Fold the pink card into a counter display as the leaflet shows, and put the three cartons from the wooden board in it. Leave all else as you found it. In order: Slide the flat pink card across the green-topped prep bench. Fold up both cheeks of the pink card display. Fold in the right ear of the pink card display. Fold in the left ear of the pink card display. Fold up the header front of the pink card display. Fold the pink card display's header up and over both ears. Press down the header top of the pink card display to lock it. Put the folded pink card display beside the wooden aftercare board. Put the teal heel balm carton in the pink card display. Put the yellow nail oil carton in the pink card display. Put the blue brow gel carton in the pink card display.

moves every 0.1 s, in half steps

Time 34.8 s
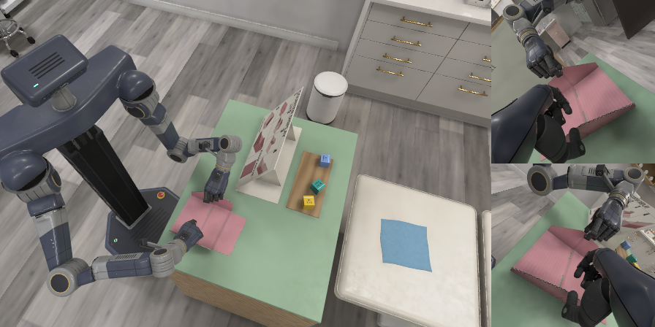C559 R452787341507599514541484590012t516530603i517570608m506544574r490540566l479539560e367755300 L471787382494599485541517590013t517471604i517430608m506457574r490460566l479461560e433785437

R511492527531500486500i500499500e490532520 L487494475469500514500t500502502i500502500
R510498522534500485500t501498503e487534524 L488498477466500515500t500503502i500501500
R506504520534500485500t501499501 L490502481466500515500t500502502
R507508518532500484500t500497502i500498500 L491506484468498516500t500498501i500504499m500500499r500499498l500500499
R507510516528500485500t500498501 L491508486470498514500m500500497r500500497l500500497
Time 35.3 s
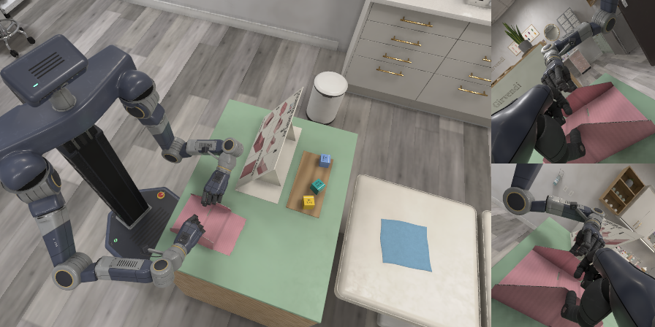C559 R456785348520587545536451579012t518529606i517568608m506544574r490540566l479539560e364764307 L468786374480587455536549579014t517473606i517432607m506457574r490460566l479461560e426787438

R505510515525500489500t500502499i500496498m500500499r500501499l500500499 L491508486475500511500
R503510515520500492500m500500497r500500497l500500498 L492510488482500508500t501497499i501503499m500500497r500500497
R503512515513500495500t500504499i500497499l500500497 L492512488487500505500m500500498l500500499
R503516513509500496500t500503500i500498500m500500497r500500497 L494516491491500504500t500497499m500500498
R502522511505500497500t500503500i500498500m500500498 L493520492493500503500t500497500i500503500l500499499
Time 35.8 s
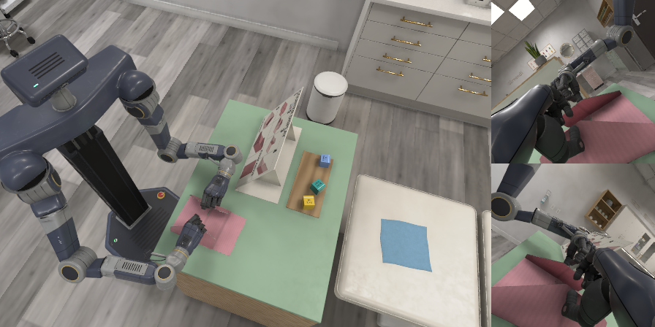C559 R458789352526577559532436570007t517532605i518564607m506544571r490540563l479539557e364770313 L466789370473577441532564570006t518468605i518437606m506456570r490460562l478461557e422788439

R501524506502500498500t501503500i501497499m500500498r500501498l500501498 L495524495t500497500i500503500m500500499r499499499
R499524504t501504499i501496499m500500498 L496524497t500497499i500504499m500500499l501500499
R500522502t501504499i501496499m500500498r500501498 L498522500t501496499i501504499m500500498r500499498l501500499
R500520502t500504499i500496499 L498520500t501496499i501505498l500500498
R500518500t500504499i500494498 L498518502500500500500t501496500m500499498r500499498
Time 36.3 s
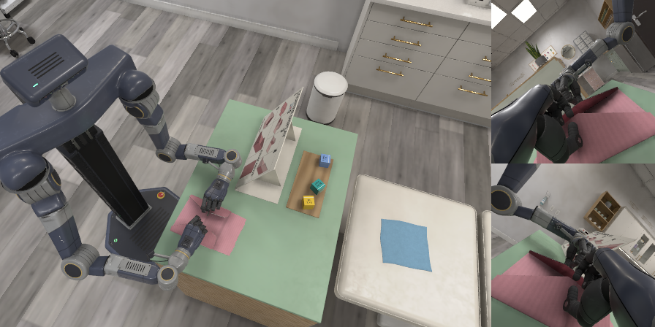C559 R458794354527576560531435569001t518537604i518563607m506544568r490541561l478540555e365771315 L465794369473575440531566569001t518463604i518438607m506456568r490459561l479460555e420788439

R500514500i501492497m500500499l500500499e500498498 L500516502t500497499i501509496m500499498r500499498l500499498
R500512500500502500500t501503499i502490496r499500499e501498496 L500514502t500497499m500499498r500499498
Rt501503499m500501498r499501498l500500499 Lm500500497r500499498l500499498
Rt501504499i502489495l500501499 L500510500t501500500i502510495r500499498
Ri502488494m500501498r500501498l500501498 Lt501501501i502509496m500500498l500499498
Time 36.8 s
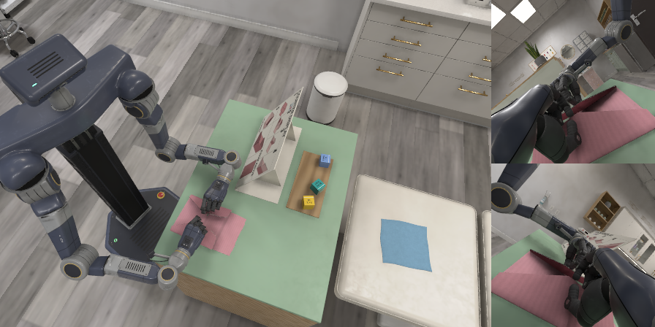C559 R458795354527575560531434569000t518540603i518565609m506544566r490542559l478541554e365771315 L465795369473576440532566569000t518460602i517435609m506456564r490457557l478459552e420788439

Rt501502499i502489494m500500498r500501498 Lt500502502i501508496r500500498
Rt500501500i501490495m500500497r500501498l501500498 Li501507496
Rt500499500i501491495r500501498 Lt500503502i501507497
Rt500499501 Lt500504502i501506497
Rt500498501i501492496l500501499 Lr499500501
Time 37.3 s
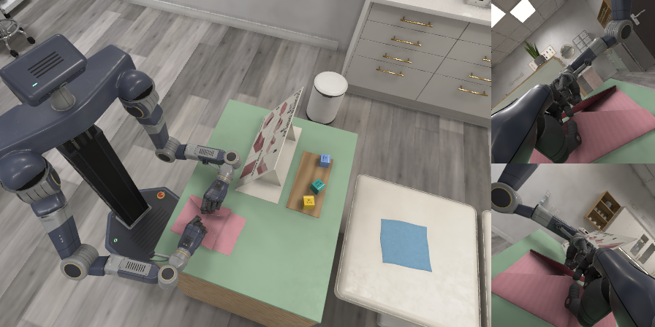C559 R458795354527576559531435569000t518541602i518565609m506545563r490543557l479541551e365771315 L465795369473576440532565569000t518460603i517435609m506455563r490457556l478458551e420788439

Li501505497m500500501l501501501
Rt500497502i501493497 Lt500505502r500500502l501501502
Ri501494497 Lm500500502
Ri501493498 Lm500500502r500501502
Rt499492504i499502502m500499508r500498507l501497506 Lt500507504i500502500m500501508r500502507l501502506
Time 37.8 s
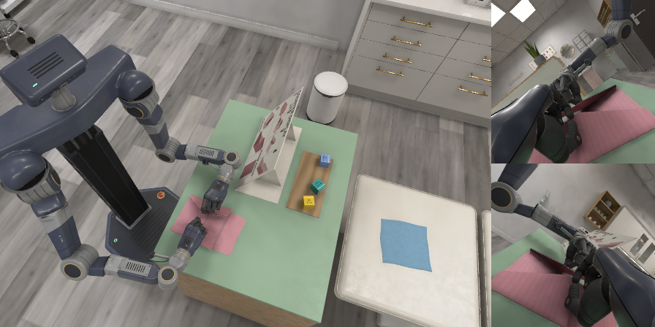C559 R458796354527576559531435569000t518541603i519558606m506545563r490543556l478542551e365771315 L465796369473576441532565569000t518460603i518440606m506455565r490458558l479459553e420788439

Rt499490505 Lt499508504m500500506r500501504l500501504
Rt499489505r500498506 Lt499509505m500500504l500501503
Rt499490504i500501500l500500502 Lt499510504m500500502r500500502l500500502
R500508502t499491504m500500502r500500502l500500502 Lt499510504m500500502l500501503
Rt499491503m500500502r500500502
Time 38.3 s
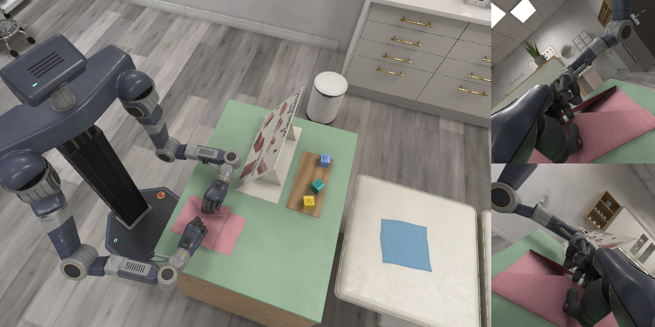C559 R458795354527576559531435569003t518534606i518561608m506543571r490541563l479539557e365771315 L465795369474576440532565569002t517464605i518439608m506456572r490459564l479461558e420788439

Rm500500502r500500502l500500502 Lt500509503m500500502r500500502
Rm500500502r500500502 Lt500510504m500500502
Rm500500502 Lt500509504r500501501
Rt500491503i500502500 Lt500510503i500498500
R498498500500498502500t500490503 L500500502502500500500t500511503
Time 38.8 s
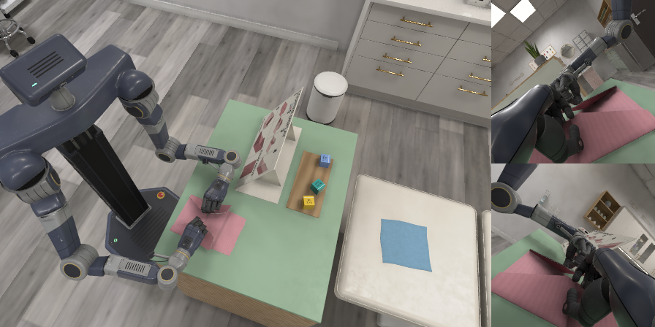C559 R458795353527576559531435569004t517534605i518561608m506543574r490541566l478539559e365771315 L465795369474576440532565569004t517466606i518439608m506456574r490460566l478461560e420788439

R497480495495498503500t500488503i499503500r500499500 L503480507504500499500t500513503i499497500
R493460486491500504500t500487502i499504500 L507458516507500497500t500514502i499495500
R485444476485500505500t500492500 L510442529514500493500t500508501i499496500
R477438465478500510500t499487499i499510500 L514438542525500489500t499513500i499489500
R473442452468500516500t499499499i499506500e495446446 L520442553534500485500t499501499i499494500
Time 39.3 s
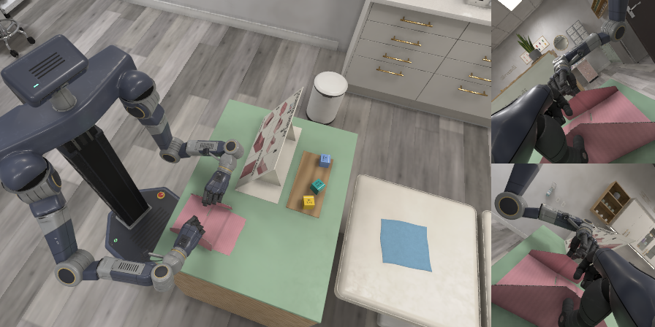C559 R455785347523584549534446577023t517517608i517568608m506543574r490540566l478539559e363766308 L468784375478584451535554577025t517484609i517432608m506456574r490460566l478461560e426787438

R484454450470506518500t499498499i499511500e498442449 L511456547535494487500t499502499i499489500
R499468457477516520500t499500501i499507502 L493472533535482491500t499500502i499492504
R511482468490528520500t499495506i499511509 L472488517531468496500t499505506i499489509
R516492475502542521500t499495507i500504506 L458498506527456499500t499507511i499493511
R521496480508550520500t499495507i499507509 L449502500522450501500i499492510
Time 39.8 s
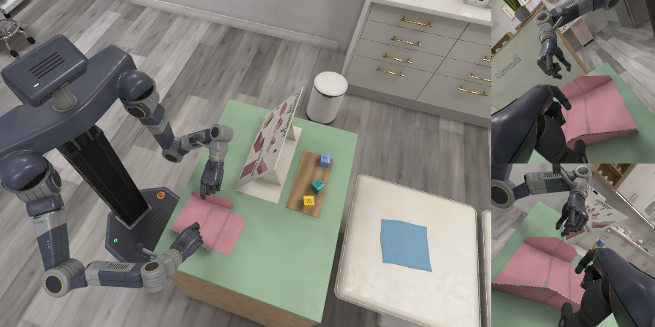C559 R456777336512594532559467574036t516512612i515582615m506543574r490540566l478539559e362756300 L465778384491597476517525595038t515490614i515416616m506456574r490460566l478461560e425787439

R524498481508552518500t500495508i500505507e487498495 L446504497522448501500t500507509i500492508
R529500479508552518500t500495507i499508509e491494494 L446506495522448503500i500493506
R529502479510552519500t499493508e497492493 L448508495522450503500t501510504i500492503
R530502482510550519500t500493505i500506503 L452508496522450501500t502506502i500496501
R530500482510550519500t501495503 L454510496522448501500t501509502i500492500
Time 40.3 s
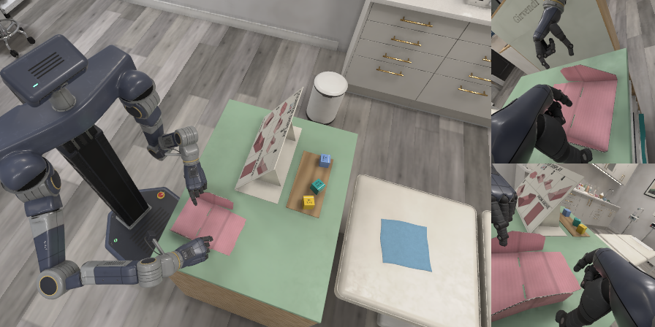C559 R463778330511593534589475537048t515504623i515591625m506543574r490540566l478539559e360755298 L453780383497600493473506596054t516499623i515405625m506456574r490460566l478461560e411789443

R528498481508552518500t501495501i500506501 L460520498518454502500t500505500i500497500
R529500479508552520500t501496500 L467532499514466501500t498510499i500492499
R530500482510552520500t499494500i500505500 L478544499508482500500
R530500482510552519500t499494500i500504500e526476493 L490554500504494501500
R526500483509548516500t499492499i500507499 L496556501
